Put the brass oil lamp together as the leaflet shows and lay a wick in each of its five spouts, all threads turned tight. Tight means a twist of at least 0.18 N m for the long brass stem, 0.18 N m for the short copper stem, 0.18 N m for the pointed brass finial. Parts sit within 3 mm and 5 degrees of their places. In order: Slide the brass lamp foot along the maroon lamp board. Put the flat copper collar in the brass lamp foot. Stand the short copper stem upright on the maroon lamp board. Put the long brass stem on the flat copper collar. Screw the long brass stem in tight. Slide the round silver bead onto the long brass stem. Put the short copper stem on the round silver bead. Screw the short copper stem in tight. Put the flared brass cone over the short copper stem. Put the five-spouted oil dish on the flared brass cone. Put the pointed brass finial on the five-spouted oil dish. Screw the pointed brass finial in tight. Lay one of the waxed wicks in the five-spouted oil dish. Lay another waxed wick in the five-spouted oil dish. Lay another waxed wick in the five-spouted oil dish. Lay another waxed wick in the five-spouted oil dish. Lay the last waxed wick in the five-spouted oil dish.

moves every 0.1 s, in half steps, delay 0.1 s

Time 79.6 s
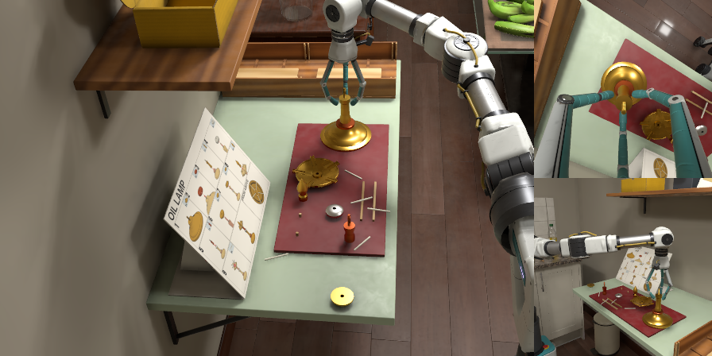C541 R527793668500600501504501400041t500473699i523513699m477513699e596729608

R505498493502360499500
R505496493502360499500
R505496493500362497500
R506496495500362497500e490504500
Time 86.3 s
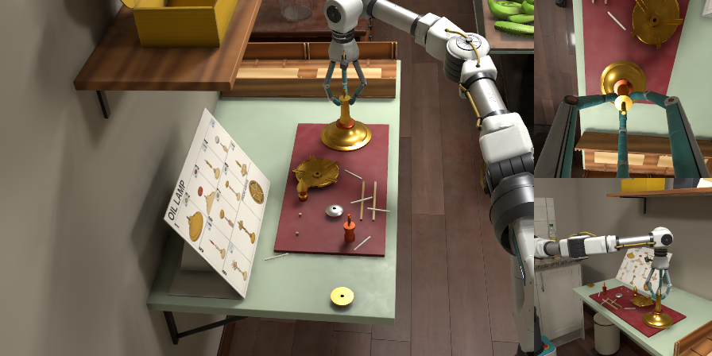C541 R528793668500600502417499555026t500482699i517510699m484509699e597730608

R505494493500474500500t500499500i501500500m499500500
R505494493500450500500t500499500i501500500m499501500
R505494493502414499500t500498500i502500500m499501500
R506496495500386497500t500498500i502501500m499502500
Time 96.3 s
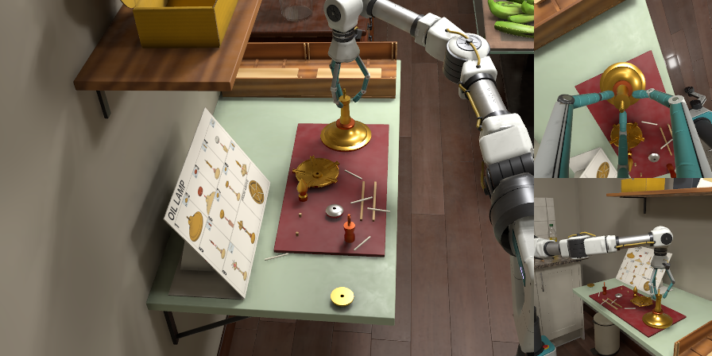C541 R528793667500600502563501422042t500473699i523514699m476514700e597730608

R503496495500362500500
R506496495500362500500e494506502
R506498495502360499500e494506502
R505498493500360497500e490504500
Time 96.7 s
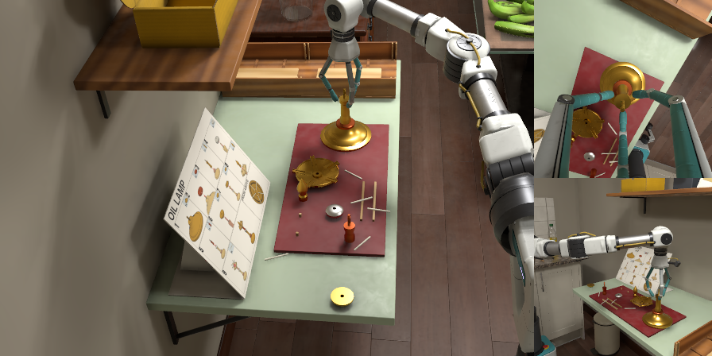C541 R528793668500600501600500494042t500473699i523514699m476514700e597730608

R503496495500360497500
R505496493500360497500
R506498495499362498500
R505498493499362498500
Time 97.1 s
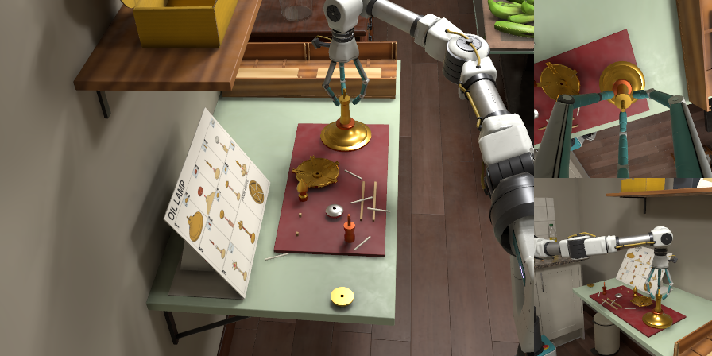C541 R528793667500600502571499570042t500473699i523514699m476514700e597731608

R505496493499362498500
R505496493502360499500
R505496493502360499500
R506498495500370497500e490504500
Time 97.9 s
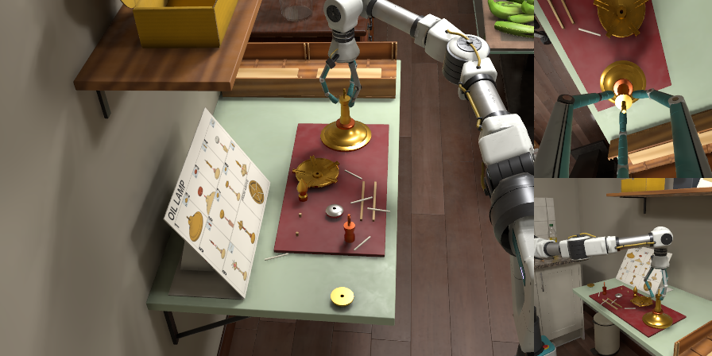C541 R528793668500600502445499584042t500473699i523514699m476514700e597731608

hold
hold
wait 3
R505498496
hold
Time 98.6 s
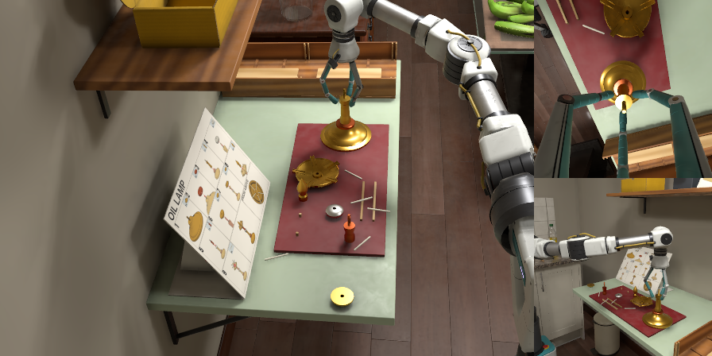C541 R528793668500600502444498583042t500473699i523514699m476514700e597731608

hold
R505498493
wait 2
R505496493500506500500t500505500i496497500m505497500
R505496493500514500500t500510500i491494500m510494500
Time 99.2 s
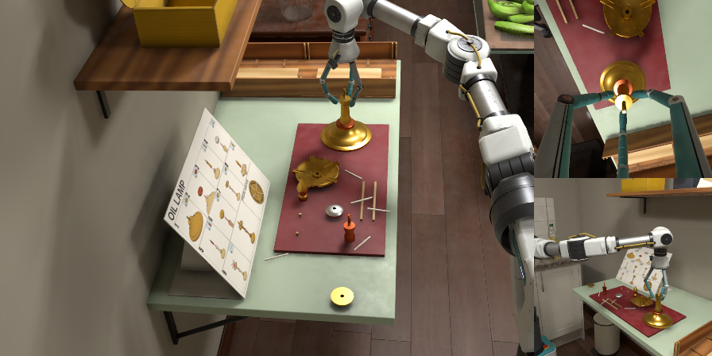C541 R528793668500600502444498583040t500474699i523513699m477514700e597731608

R505496493500534500500t500511500i490494500m511494500
R503498495498556501500t500510500i495497500m510494500
R505498496500586503500t500502498i494497497m505497497
R505498496500612503500t500506497i487494495m509493495
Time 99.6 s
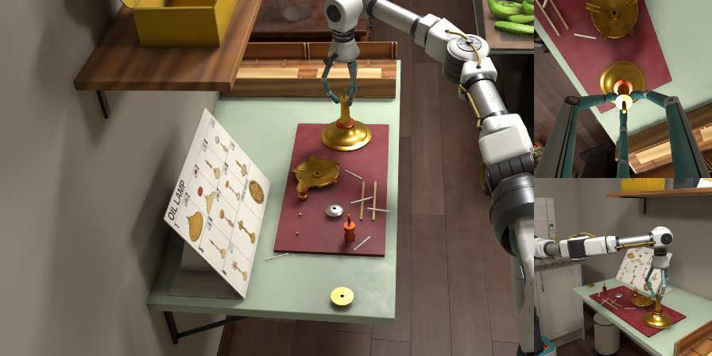C541 R528793667500600501471499596027t500481700i520510700m484511701e597731608

R505498496501630502500t500511495i481491493m515490493
R505496493501636502500t500510497i484494495m512492495
R505496493501638502500e494504499
R506496495500638503500t500512496i483494494m513491495
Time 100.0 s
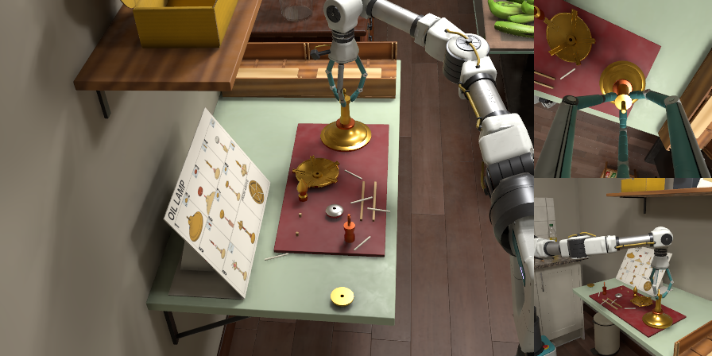C541 R528793667500600502548498588026t500481699i519509699m484509699e597730608

R506496495500638503500
R506496495500638503500t500514495i481493493m515490494
R506496495501638502500t500515495i479491493m518489493
R506496495501638502500
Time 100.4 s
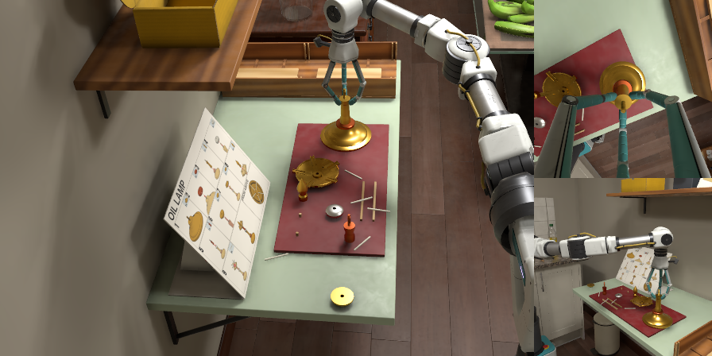C541 R528793667500600501597500524026t500481699i518509699m484509699e597731608

R506496495501638502500m518490493
R506496495500638503500i480492493
R506496495500638503500e490504500
R506496495500640503500
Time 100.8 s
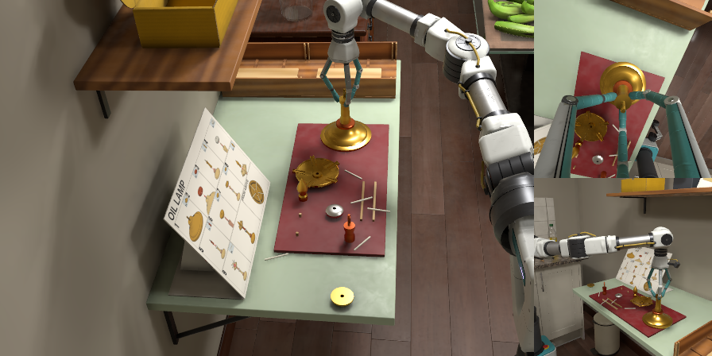C541 R528793668500600501583501445026t500481699i517509699m483509699e597730608

R508496494501640502500
R508496494501638502500
R508496494501638502500
R508496494500638503500
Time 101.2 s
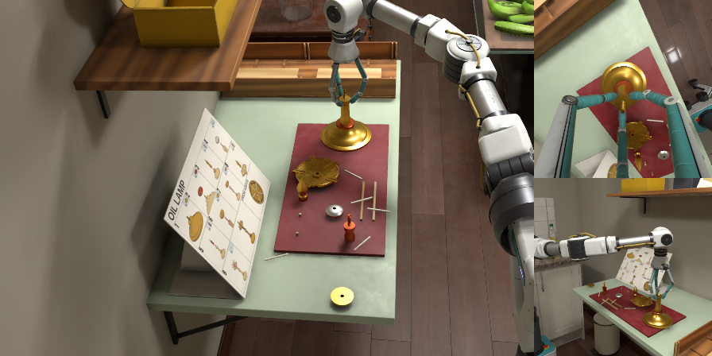C541 R528793668500600502515502401026t500481698i517509699m483508699e597731608

R508496494500638503500
R508496494500638503500
R508496494498638501500i482490493m520490492
R507496492498638501500e489500499
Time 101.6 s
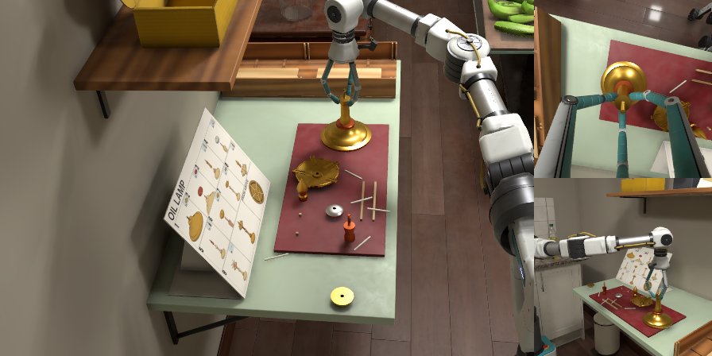C541 R528793668500600502437501422026t500481698i516510699m483509699e597730608

R505496493498638501500
R507496492501638502500
R507494492501638502500
R507496492501636502500
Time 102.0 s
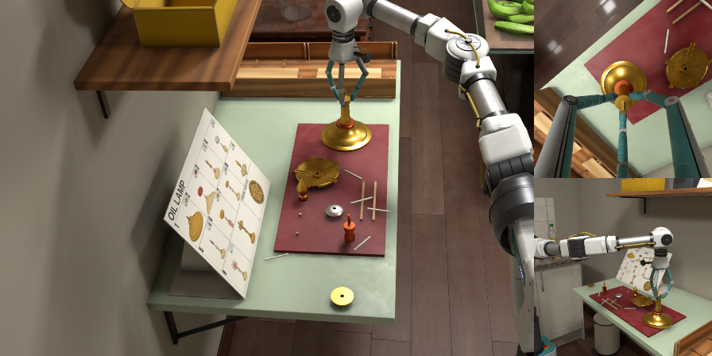C541 R528793668500600502400500494026t500482698i517510699m483510699e597730608

R505496493500620503500
R505496493500596503500i481488493
R505496493498560501500t500511497i484491494m516490494
R505496493500530500500t500509498i487493496m513492496
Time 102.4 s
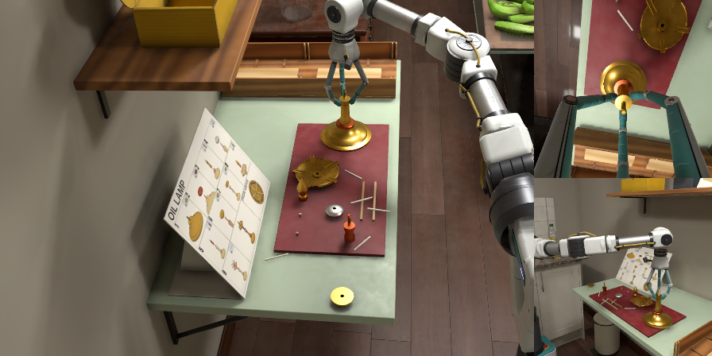C541 R528793668500600501415499552026t500482698i518510699m484510699e597730608

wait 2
Ri486493495m513492495
Rt500507498i489495497m510494497
R505496493500498500500t500502499i496498499m503498499
R505496493500492500500t500499500i501500500m499500500
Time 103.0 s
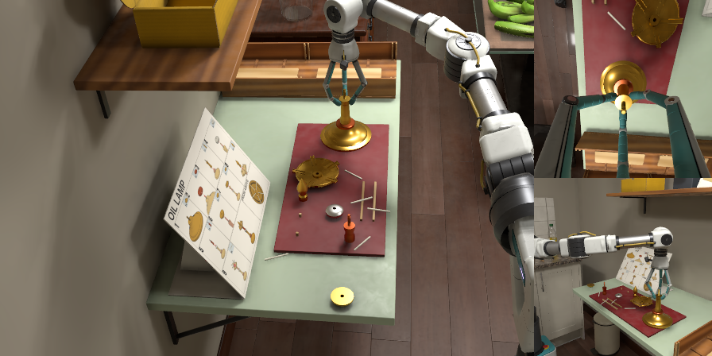C541 R528793668500600502417499556027t500481699i518510699m483510699e597729608

R505496493500474500500t500499500i501501500m499501500
R506496495500448500500t500498500i502501500m499501500e491508502
R506496495500414500500t500498500i502501500m499501500
R506498495500386497500t500495500i504502500m495503500
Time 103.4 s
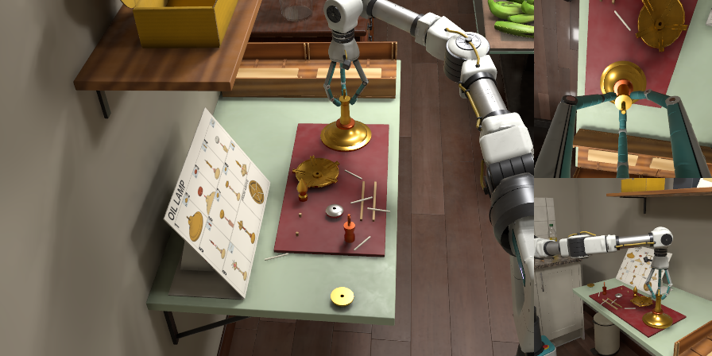C541 R528793668500600501408499538031t500479699i520511699m481511700e597730608

R505498493500370497500
R505496493500364497500t500496501
R505496493500362497500m499501500
R506496495502362499500
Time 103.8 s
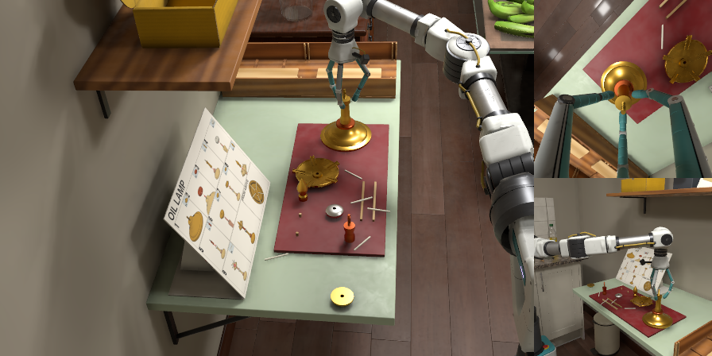C541 R528793668500600501407501464041t500473699i523513699m476513700e597730608

R505496493502360499500
R505498493499360498500e490506500
R503498495500360497500
R503498495500362497500
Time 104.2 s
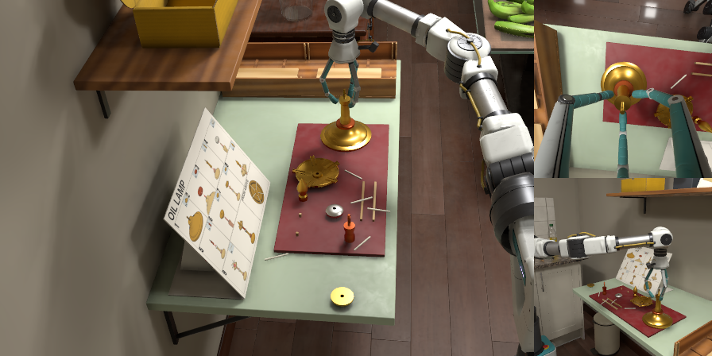C541 R528793667500600501465501406041t500473700i523513699m476514700e597731608

R505496496500362497500
R506496495500362497500
R505496493500362497500
R505498493500360500500
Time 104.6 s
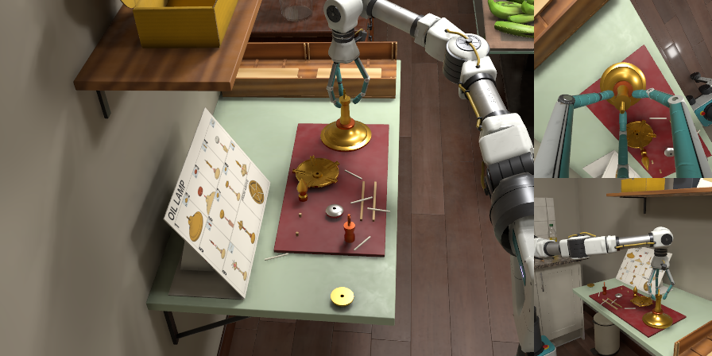C541 R528793668501600502545501411041t500473700i523513699m476514700e597730608

R505496493500360500500
R505496493500360500500
R503496495500362497500e487504500
R503498495500362497500
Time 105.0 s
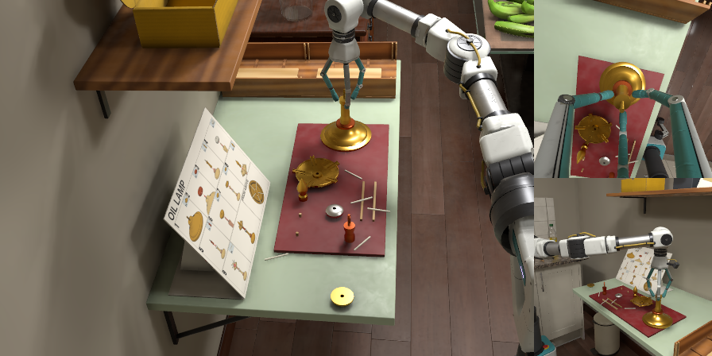C541 R528793668500600502597501474041t500473700i523513699m476514700e597730608

R506498495500362497500
R506498495500362497500
R505496493499360498500
R505496493499360498500
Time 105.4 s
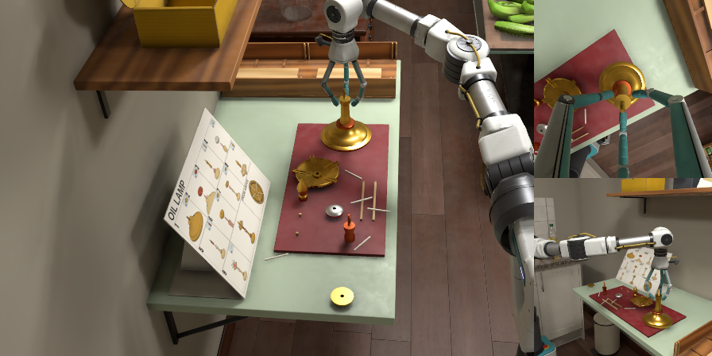C541 R528793668500600502584499554041t500473700i523513699m476514700e597731608

R505496493499360498500
R506496495502362499500
R505496493502362499500
R503498495500364497500
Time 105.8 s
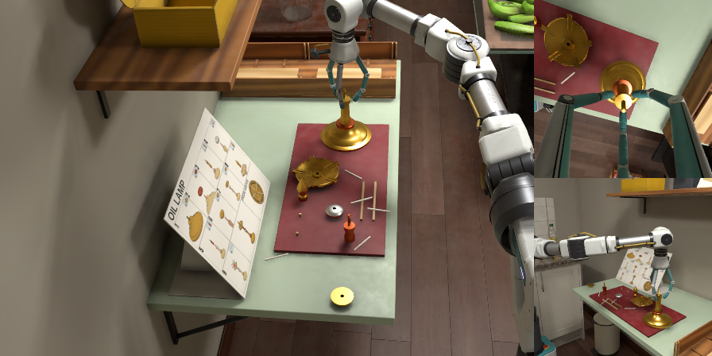C541 R528793668500600502516498599041t500473700i523513699m476514700e597731608

R505498496499380498500e489502499
R505498496499404498500
R505498493500440500500
hold
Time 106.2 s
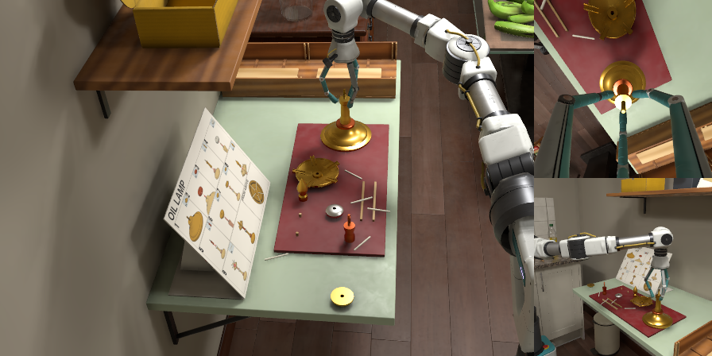C541 R528793668500600501450499587041t500473700i523513699m476514700e597731608

R505496493500490500500
hold
hold
hold
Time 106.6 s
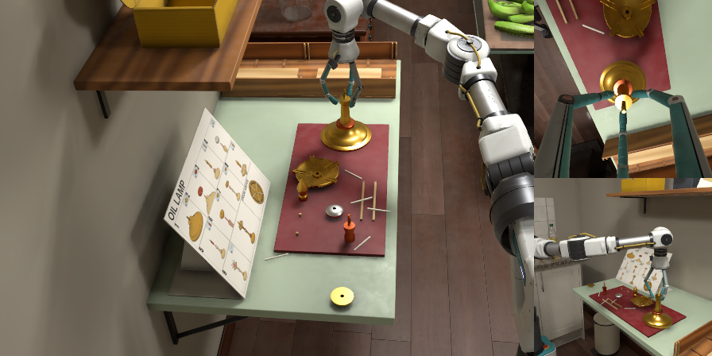C541 R528793668500600501444499583041t500473700i523513699m476514700e597731608

R505496493500506500500t500503500i497499500m503498500
R505496493500516500500t500509500i493496500m507496500
R505496493500534500500t500513500i490494500m511494500
R505498493501556502500t500512500i490494500m511494500
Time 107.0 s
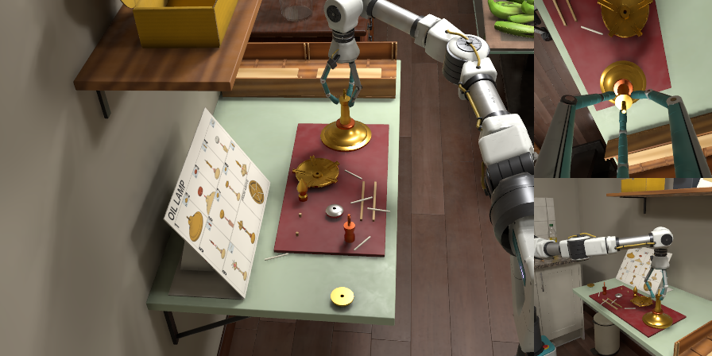C541 R528793668500600501451499587029t500480700i519511700m482510700e597731608

R505498493501586502500t500506497i491495497m508495497
R505500496500614503500t500517492i476488489m521486490
R505500496500630503500t500526488i464481482m531480483
R505498496500638503500i465482483
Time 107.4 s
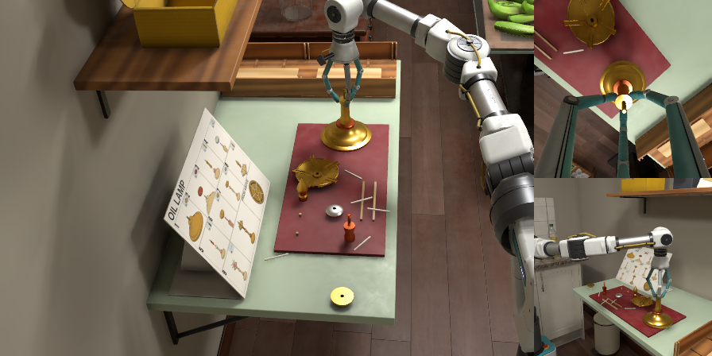C541 R528793668500600501509499600025t500482699i518509699m485509699e597731608

R506496495501638502500i466483484e490500500
R505496496500640503500t500529488i462481481m534479482e492500499
R505498496500640503500t500533486i458479478m538477479
R506498495500640503500t500536484i454477475m542475476
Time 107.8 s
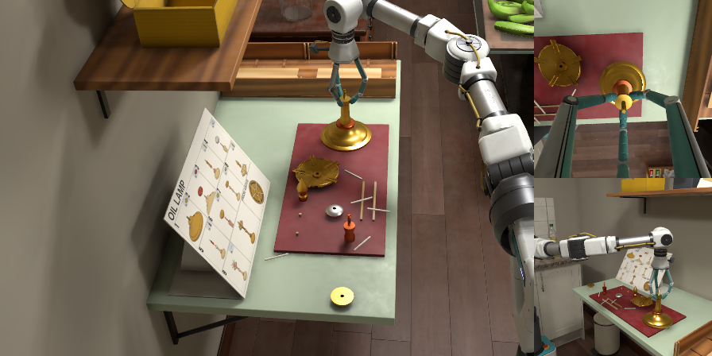C541 R528793667500600501580499560024t500482698i518509699m485509699e597731608

R508498497501638502500
R508498497501638502500e493502501
R508498497501640502500m541474476e493506501
R508498497500640503500
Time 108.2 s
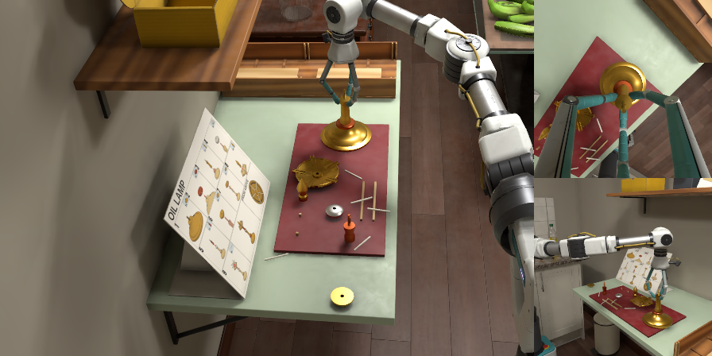C541 R527794667500600502598500481024t500482698i518509699m485509699e597731608

R508498497500640503500
R509498495500636503500
R509498495501620502500
R509498495500598500500t500535485i453479475m540473476
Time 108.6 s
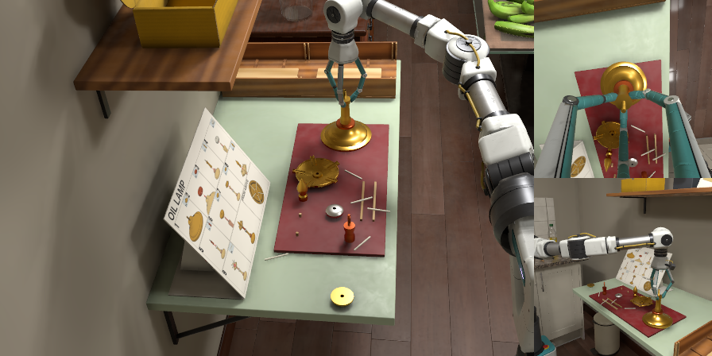C541 R527794667500600502555502416024t500482698i519507699m487511698e597731608

R509498495500562500500i451480474m538471476
R512498496500532500500i450483474m536469477
Ri448485475m534468478
hold
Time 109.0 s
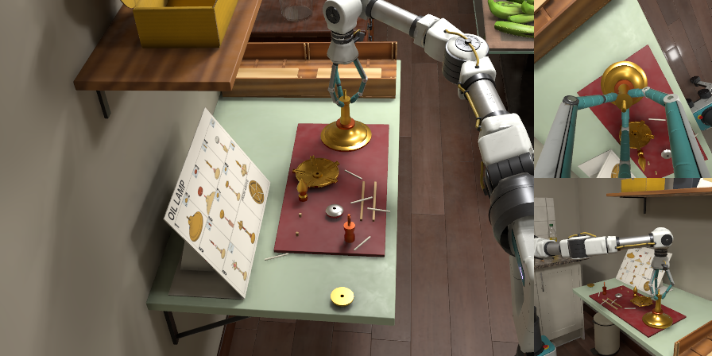C541 R527794668500600502531502405024t500482698i520505699m489512698e597731608

Ri448486474m534466477
Rt500527490i462484483m527474485
Rt500509497i485496496m509491496
Rt500499500i500500501m500501500
Rt500499500i501501500m499501500
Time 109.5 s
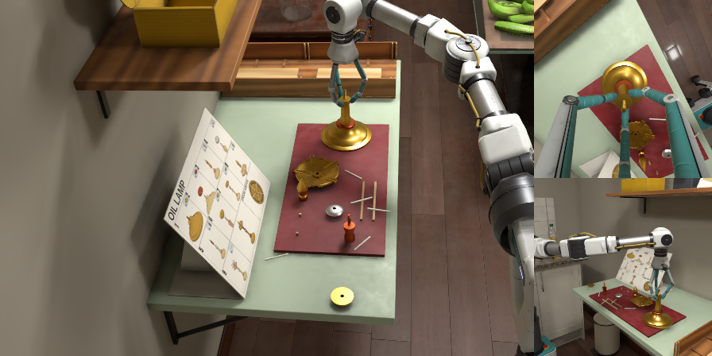C541 R527794668500600502530502405026t500481698i521505699m488513698e597731608

Rt500499500i502502500m499501500
Rt500499500i503502500m500500499
Rt500495500i505504500m495502500
Rt500492500i504506500m491502500
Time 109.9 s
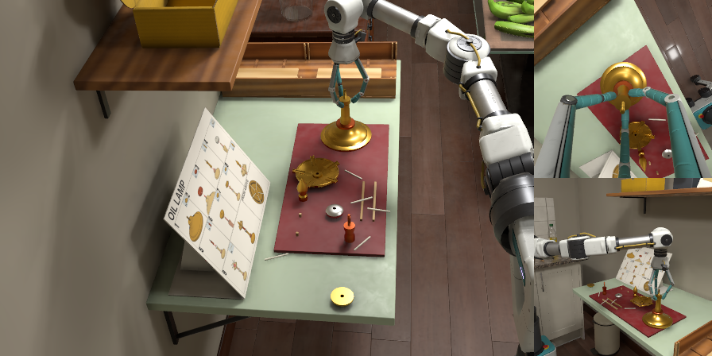C541 R528794668500600502530502404032t500478699i523507699m484515698e597731608

Ri502506500m490501501
Ri500505500m494500501
hold
Rm500499500
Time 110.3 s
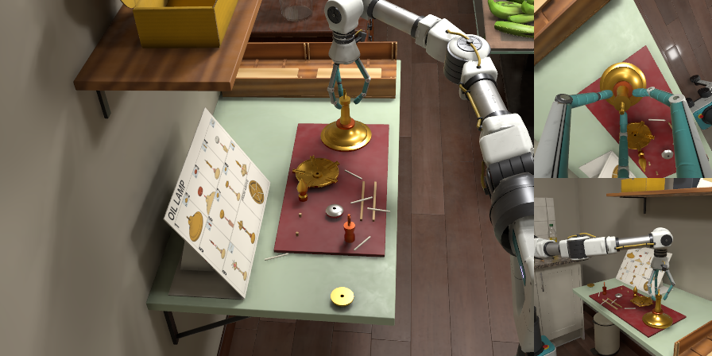C541 R528794668500600502530502405046t500470699i526513699m474516699e597731608

Rt500500501
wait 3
R503484495t500497500i502502500m498501500
R503468495t500493500i506504500m494503500
R504440492t500494500
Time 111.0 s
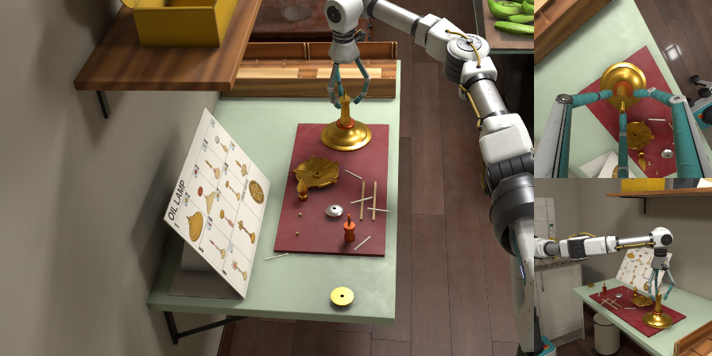C541 R528792668500600502530502405052t500467700i528516699m472516699e597730608

R500426484500498500500
R480442452500494500500
R454476414500490500500
R434510382500486500500e497508502
